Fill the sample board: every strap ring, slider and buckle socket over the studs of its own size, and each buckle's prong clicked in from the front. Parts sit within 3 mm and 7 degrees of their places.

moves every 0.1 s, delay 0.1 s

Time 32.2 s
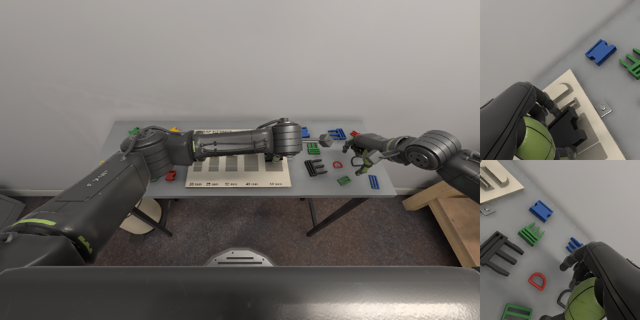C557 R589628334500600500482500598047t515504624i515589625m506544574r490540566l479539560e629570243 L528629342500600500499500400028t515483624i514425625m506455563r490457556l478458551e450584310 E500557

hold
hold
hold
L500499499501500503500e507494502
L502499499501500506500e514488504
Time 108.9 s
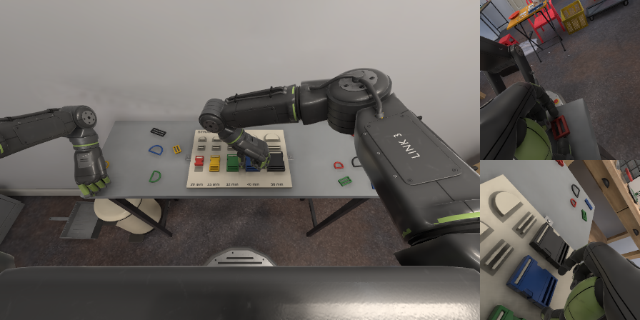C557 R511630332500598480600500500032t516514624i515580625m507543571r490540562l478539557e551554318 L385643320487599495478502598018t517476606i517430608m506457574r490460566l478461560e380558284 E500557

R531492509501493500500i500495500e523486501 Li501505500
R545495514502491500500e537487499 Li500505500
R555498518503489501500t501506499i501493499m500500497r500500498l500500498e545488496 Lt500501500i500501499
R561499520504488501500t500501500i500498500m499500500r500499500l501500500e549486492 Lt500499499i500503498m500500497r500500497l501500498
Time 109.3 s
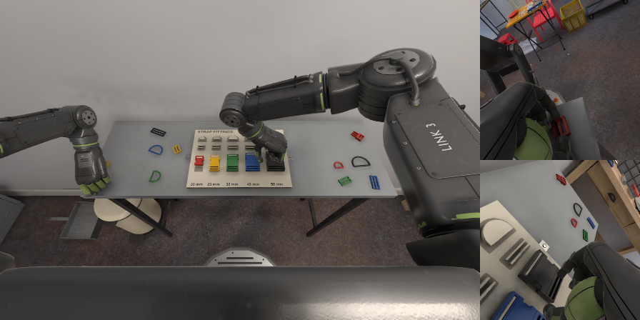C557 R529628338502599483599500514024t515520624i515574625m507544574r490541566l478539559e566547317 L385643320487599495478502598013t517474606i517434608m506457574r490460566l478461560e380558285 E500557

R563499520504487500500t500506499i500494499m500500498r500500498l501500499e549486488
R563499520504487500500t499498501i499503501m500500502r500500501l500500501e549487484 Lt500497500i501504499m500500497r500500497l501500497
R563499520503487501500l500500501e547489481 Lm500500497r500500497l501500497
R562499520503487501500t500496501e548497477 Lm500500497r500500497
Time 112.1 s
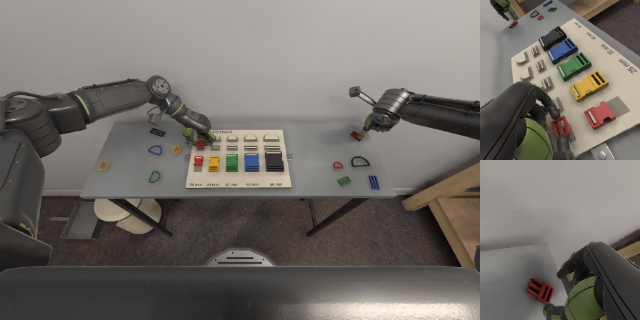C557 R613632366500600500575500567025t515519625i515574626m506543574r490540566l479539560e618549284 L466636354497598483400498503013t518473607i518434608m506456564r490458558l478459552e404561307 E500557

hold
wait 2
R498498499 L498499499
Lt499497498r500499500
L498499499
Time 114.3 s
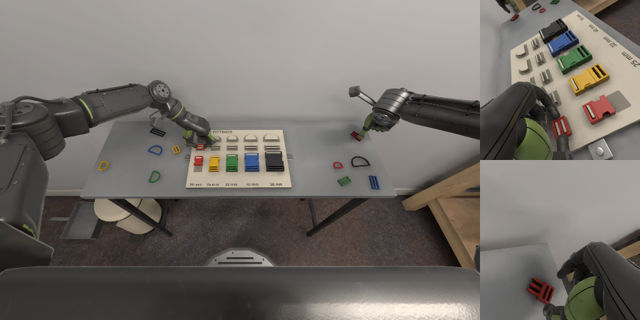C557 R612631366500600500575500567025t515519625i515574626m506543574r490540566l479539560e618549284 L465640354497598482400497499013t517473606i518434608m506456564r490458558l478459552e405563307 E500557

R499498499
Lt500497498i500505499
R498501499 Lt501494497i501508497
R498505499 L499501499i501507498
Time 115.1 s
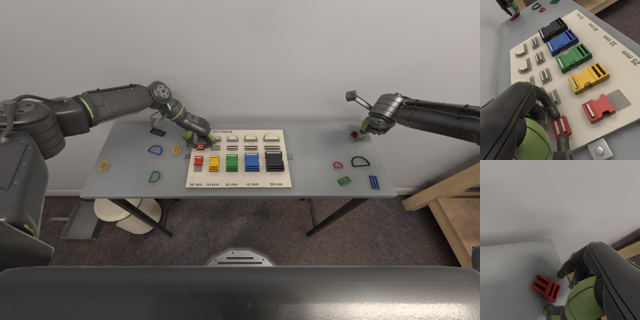C557 R612636366500600500574500567025t515519625i515574626m506543574r490540566l479539560e617551285 L465640354497598482400497499013t518473606i518434608m506456564r490458558l478459552e405563307 E500557

R500502499 L500495499
Ri500494500 L500489499i499497501
Rt500506500i500494500 L499483499501498500500
Rt500505500i500494500 L496480500500495500500t499506500i499493500m500501504r500502503l501502502
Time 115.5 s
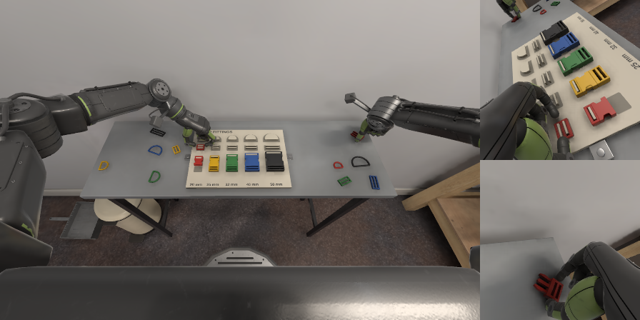C557 R612637366500600500575500567016t515526625i515569626m506543574r490540566l479539560e617552286 L465637354497598482400497499017t517476606i517431608m506456564r490458558l478459552e405562307 E500557

Rt500505500i500493500 L491483502500488500500t498514508i499486508m500501507r500502504l501502503
Rt500504499i501494499 L487490504500480499500t498514509i498487508m500501507r500501503l500501503
Rt501511496i502488496m500500498r500500498l500500498 L481496506501470499500i499491506m500500506r500500502l500500502e475488483
R499499499t502517494i503482494m500500497r500500497 L478498508501463500500t499504503r500500502l500500502e475483482
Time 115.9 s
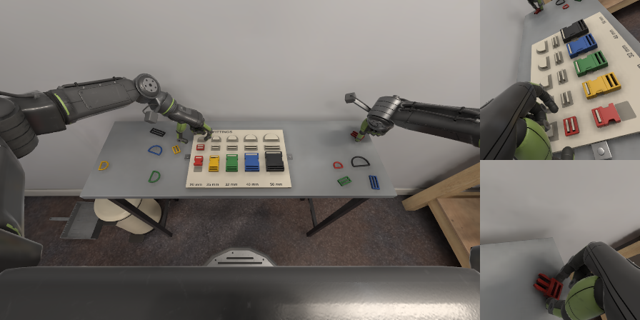C557 R612637366500600500575499567013t515527625i515567626m506543574r490540566l479539560e617551286 L461632356502598483403497475036t515489614i515417615m506457571r490459561l478461555e398558303 E500557

R499495499t502518494m500500497l501500497 L476499508501460500500t499501501e478481483
R499490499t501519495i502483495m500500497r500500497l501501497 L477500508501460499500t500500501m500500501r500500502l500500502e484477488
R497488499t501518495m500500497r500500497 L483499506501470499500t501500500r500500502
R496490498m500500497l500500498 L489498504500481500500r500500502l500500502
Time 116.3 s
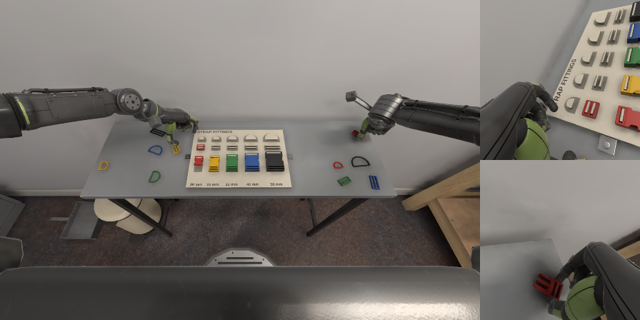C557 R612635366500600500575499567011t515528624i515566626m507544570r491540562l479540556e617551285 L452632361511599488432499427039t515491616i515416616m506457574r490459563l478461557e389549296 E500557

R496493497m500500497r499500497l500500498 L492500502500485500500t500500499r500500502
R496492498 L493499502501486500500l501500501
R495492498i503482494m500500497r500501497l500501498 L493499502501487500500l501500501
R495492497 L491499503500486500500
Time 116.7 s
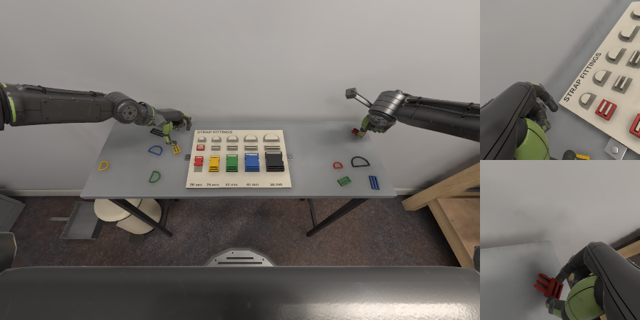C557 R610632366500600500575499567011t515528624i515566626m507544567r490540559l479540553e618549284 L448632362514599492452500412039t515490615i515416616m506457574r490459566l479461559e391538297 E500557

R492493496500501500500m500500497r500501498l500501498 L492499502499486500500
R488495495 L493499501500487500500
R485496494 L492499501500486500500
R485496494m500501499r500501499l500501499 L490499502501485500500
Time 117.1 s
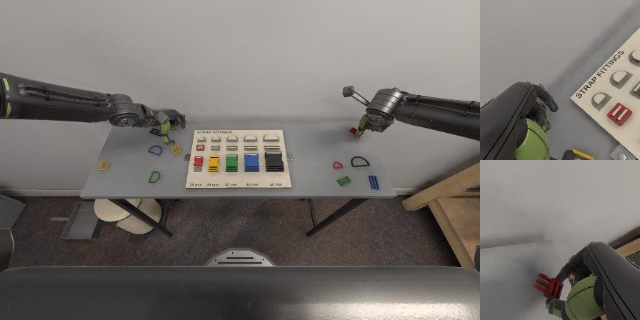C557 R606630364500600500575500566011t515528624i515565625m507544564r490541557l478541552e618549284 L445632363515599494468499405039t515490615i515416616m506457574r490459566l479461560e392535298 E500557

R485496495 L491499503501486501500
R486497494 L492499503500486501500
R474498490e494497507 L489499504500479500500e492522494
R454499483500501500500e489497514 L482499506501468500500e492526494
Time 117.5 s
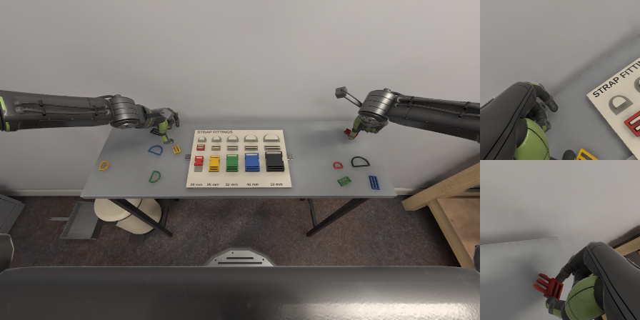C557 R597629361500600501575499566012t515528624i515565625m507545563r490542556l478542551e617548286 L441631366516599499496500400039t515490615i515416616m506457574r490459566l479461560e385545293 E500557

R441499478e484500520 L476500508501460501500e501518501
R438501477e479503525 L476498510501458501500e510509511
R444506479499501500500e476506525 L477500509500458501500e515508515
R452509481e475508524 L478501509500458502500e519507518
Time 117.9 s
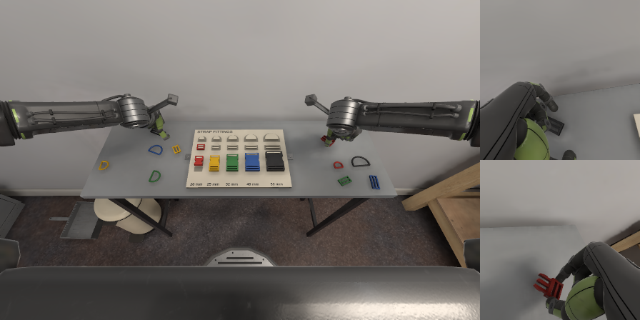C557 R574629353501600501576499565012t515528624i515565625m507545563r490542556l478542551e612548293 L432631370514599508548501412039t515490615i515416616m506457574r490459566l479461560e387549294 E500557

R465508486 L481503509500462502500e521507519
R477505491 L484505508500468501500e522508518
R488502495 L488505505500476501500
R496500498 L492503503500484501500
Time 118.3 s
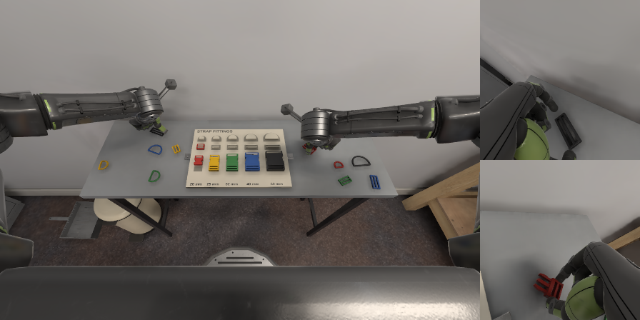C557 R560633348501600500576499565012t515528624i515565625m507545563r490542556l478542551e603552300 L424634374507599514586501449039t515490615i515416616m506457574r490459566l479461560e394554301 E500557

L496504500499491501500
hold
hold
hold
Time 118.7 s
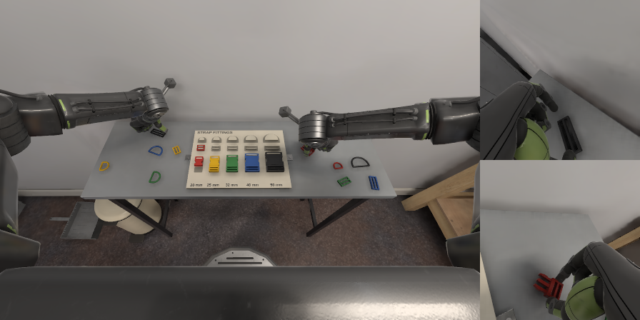C557 R560634348500600500576500565012t515528624i515565625m507545563r490542556l478542551e602551301 L422636375504599514591502459039t515490615i515416616m506457574r490459566l479461560e398555303 E500557

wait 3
L501498499
R501499499
hold
hold
R500499500501500500500
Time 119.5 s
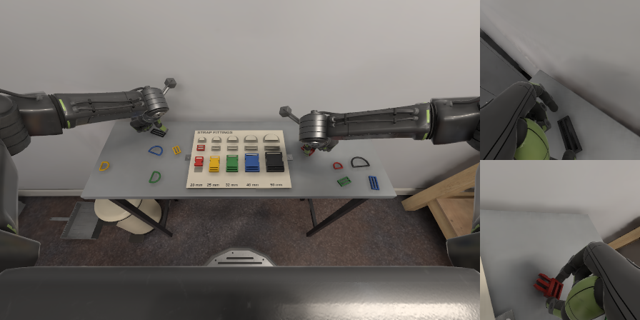C557 R560634348500600500576500565012t515528624i515565625m507545563r490542556l478542551e602551301 L422635375504599514591502459039t515490615i515416616m506457574r490459566l479461560e398555303 E500557

R500502500501501501500
R500505499502501502500
R500507499502500502500
R500508499501500502500
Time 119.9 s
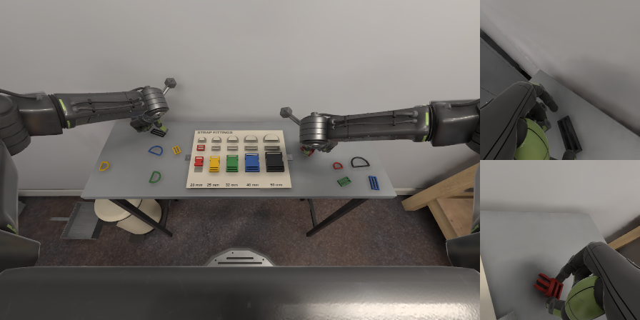C557 R560635348499600502577500564012t515528624i515565625m507545563r490542556l478542551e603552301 L422635375504599514591502459039t515490615i515416616m506457574r490459566l479461560e398555303 E500557

R500507499
R500504499
R500502499
hold
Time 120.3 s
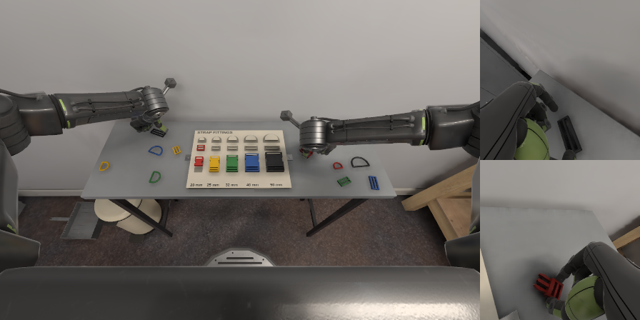C557 R560638349497600503577500564012t515528624i515565625m507545563r490542556l478542551e603554300 L422635375504599514591502459039t515490615i515416616m506457574r490459566l479461560e398555303 E500557

hold
Rt500509498i501491498 L500503499
Rt500501500i500499500 L500507499
Rt500498500i500502500 L500513499
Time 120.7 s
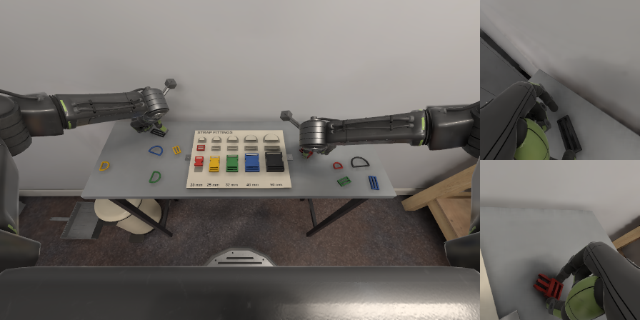C557 R560638349497600503577500564013t515527625i515565625m507545563r490542556l478542551e603554301 L422637375504599514591502459039t515490615i515416616m506457574r490459566l479461560e398556304 E500557

R500500499t500497500i500505500 L500517499
R500496499t500497500i500505500 L500514499
R500491499 L500509499t500497497i500505493
R500486499500498500500m500499504r500499502l500499501 L499509498500500500500t501495493
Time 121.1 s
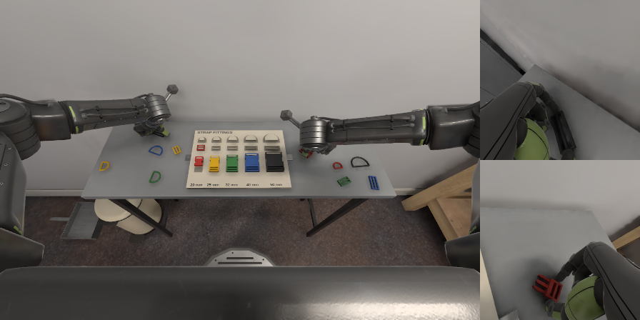C557 R560637349497600503577500564019t515523625i515570625m507545563r490542556l478542551e603554301 L422642375505599514591501459037t515489613i515417614m506457574r490459566l479461560e399559304 E500557

R500483500500495500500t500495500i500504500m500499507r500498506l501498505 Li501505493
R499486501500488499500t500496500m500498507l500498504 Lt500499500i500500501
R499491499499481499500m499500506l501498506 Lt499498503i500504502m500500499r500500499l500500499
R500495498499473498500m499500504r500500502 Lt499497504i500505502m500500497r500500497l500500497
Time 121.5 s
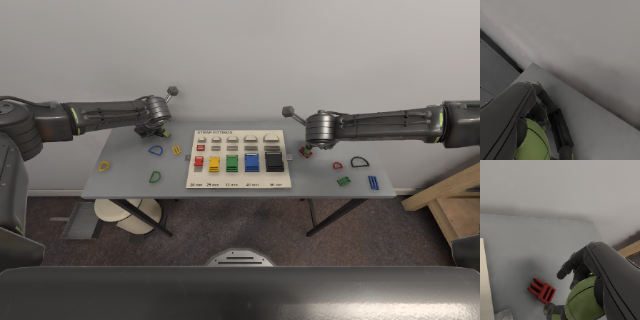C557 R560632349498600502568500574023t515520625i515574625m507543570r490540561l478540555e606551298 L422643375505599514591501459034t515487609i515419610m506457574r490459566l479461560e399560304 E500557

R500498499499466498500m500501503r500500502l501500504e516490484 Lt500496502i501507498e501501501
R499499500499462497500r500500502l500500502 Lt500496499m500500497r500500497
R498499499499464497500r500500502 Lm500500497r500500497l501499498
R499498500500477499500m500500501r500500502 L500504498e500509498
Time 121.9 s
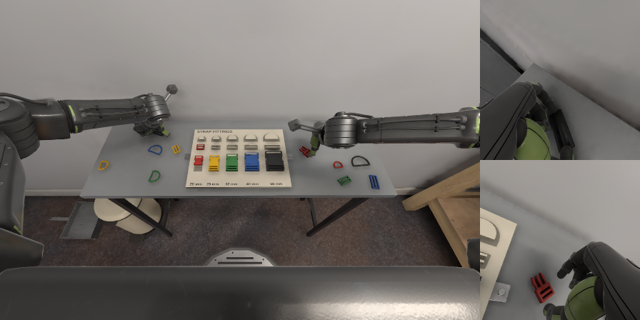C557 R560630349502600500517500599025t515519625i515575625m507544574r490540564l479539559e614546290 L422641375505599514591501459033t516487610i516421609m506457570r490459562l479461556e399558304 E500557

Re505502494 Lt499495500m500500497r500500497l501499498e497519494
Le496523492
L500503498500501500500m500500497r500499497l500500498e497521493
Le498522492
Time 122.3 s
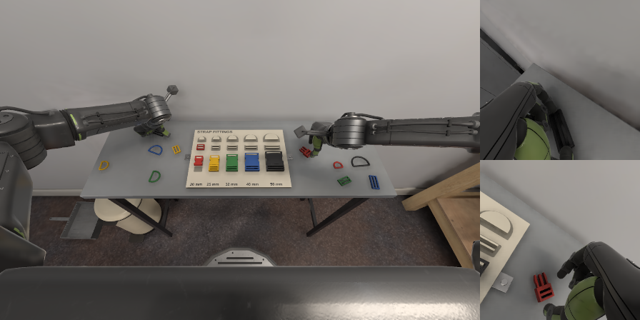C557 R560630349502600500510500600025t515519625i515575625m506543574r490540566l479539559e615546288 L422642375505599514591501459033t515487609i515420609m506457567r490459559l479460554e397566301 E500557

Le500523493
R499499499 L501503499m500499499r500499499l500499499e501523492
Le502523492
Le503522492
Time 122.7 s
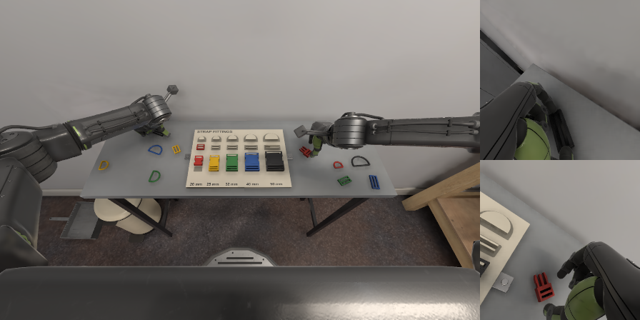C557 R560630349502600500510500599025t515519625i515575625m506543574r490540566l479539559e615546288 L422642375505599514591501459033t515486609i515420609m506456565r490458557l478459552e397575298 E500557

R500499499500489499500 Le503517494
R499499499500473498500e510500487 L500502498
R500499499501464497500e512504483 L500501498
R500499499501461497500
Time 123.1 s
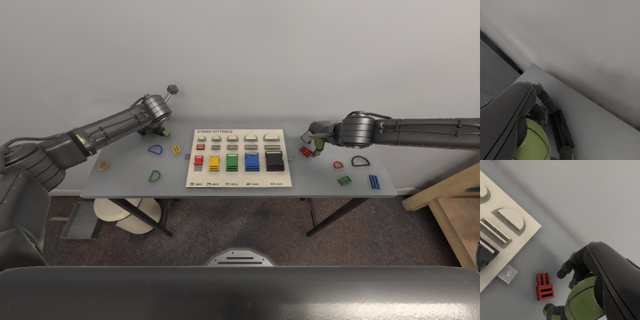C557 R560630349505600501477500597025t515519625i515575625m506543574r490540566l479539559e619546284 L422641375505599514591501459033t515486609i516420609m506456565r490458557l478459552e397579296 E500557

R500499498501464498500 L500498498
R499498499502469498500 L500494498
R499499498502472498500e490472510 L500491499
R500499499502476499500e487472513 L501490499500501500500
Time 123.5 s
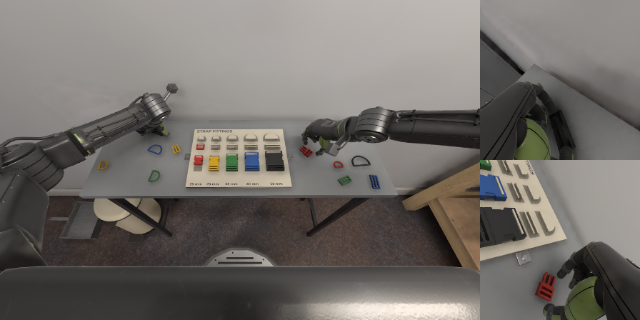C557 R560630348507600506438500578025t515519625i515575625m506543574r490540566l479539559e619542282 L422640375505599514591501459033t515486610i516421609m506456565r490458557l478459552e397578296 E500557

R501498500502481499500e492486508 L503490498501503500500
R501499499501485499500 L504490498501504500500
R500499498501485499500 L505489498500503500500
R499499498501484499500e510526491 L505488498500503500500
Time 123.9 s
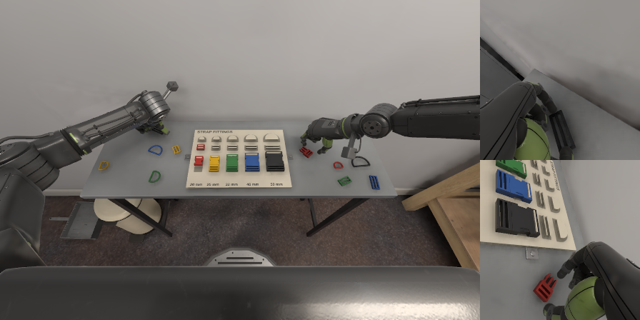C557 R560630349506599510417500555025t515519625i515575625m506543574r490540566l479539559e618538284 L424636374506599514589501455033t515487610i516421609m506456565r490458557l478459552e396577296 E500557

R499500498501480499500e510532490 L511489497501508500500
R500499498502473500500 L522491495501517499500
R501499498503466500500 L533494493501525499500
R500498499504462500500 L543496491502532498500
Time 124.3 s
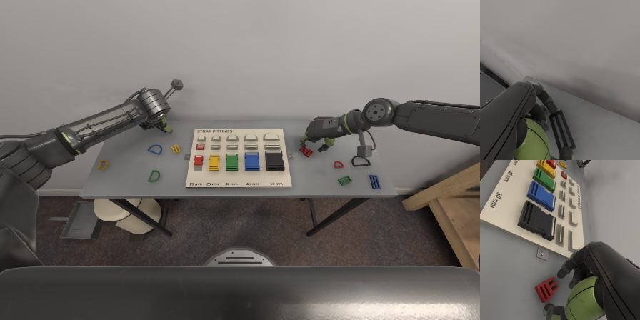C557 R560629349503599514404500527025t515519625i515575625m506543574r490540566l479539559e620548282 L431632373509599514580501440033t515487610i516421609m506456565r490458557l478459552e394575295 E500557

R500499499504461500500 L551499489502538497500e495497496
R500500499503461500500 L553500489501540497500e497496498
R500501499503462500500 L554499489501541497500e500496501
R500502499503467501500 L555500489501541496500e504497505
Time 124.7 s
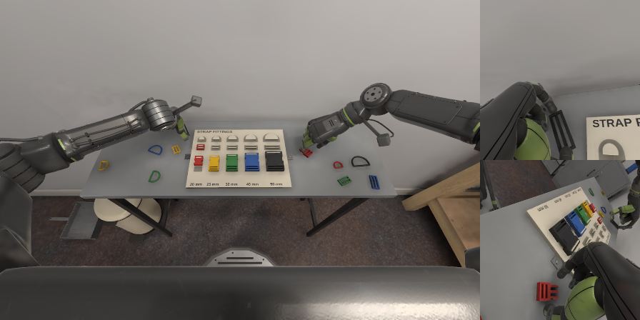C557 R560630348493598518407500463025t515519625i515575625m506543574r490540566l479539559e614555289 L456632368519598507527502404033t515487610i516421609m506456565r490458557l478459552e392575293 E500557

R501502499502473501500 L555499490500541496500e508495510
R501502499501482500500 L555498490500541496500
R500500500501490500500 L555498491499541496500
R500499499501495500500 L554498491499540497500
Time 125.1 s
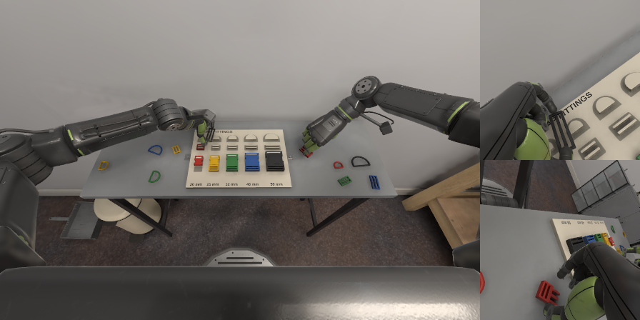C557 R560631348486598517422500437025t515519625i515575625m506543574r490540566l479539559e609557294 L481632363523597492466501406033t515486610i516421609m506456565r490458557l478459552e398572299 E500557

L554498492499539497500e535500523
R500499499 L554498492498539497500
L554498492498539497500
L553498492498538498500
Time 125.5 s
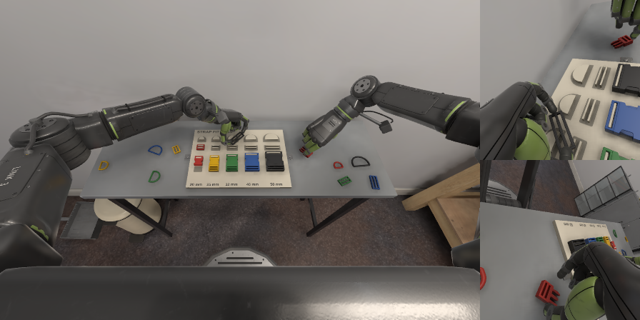C557 R560631348486597517423500436025t515519625i515575625m506543574r490540566l479539559e609557294 L504632358518596477420501441033t515486610i516421609m506456565r490458557l478459552e416574309 E500557

L552500491498537498500
L544501492499532498500
L534503493499525499500
L526503495499520500500
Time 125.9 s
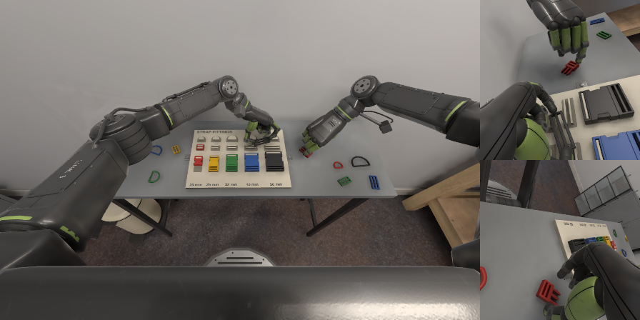C557 R560631348486597517423500436025t515519625i515575625m506543574r490540566l479539559e608557294 L523633354506595468401501484033t515487610i516421609m506456565r490458557l478459552e445576313 E500557

L520502496500515500500t501495499i500504499
L514501497501510499500
L505500498501505500500
hold
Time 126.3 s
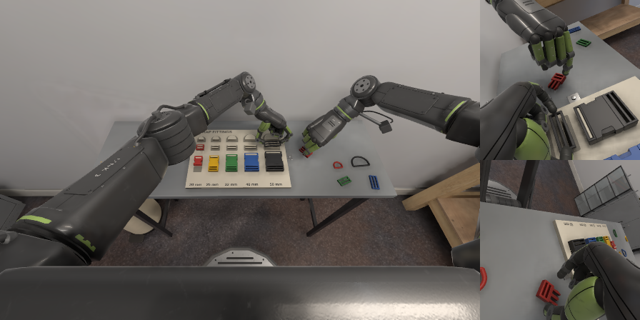C557 R560631348486597517423500436025t515519625i515575625m506543574r490540566l479539559e608557294 L529635353501594467400501501033t515486610i516421609m506456565r490458557l478459552e465573311 E500557

hold
L498498498500500500500
hold
hold
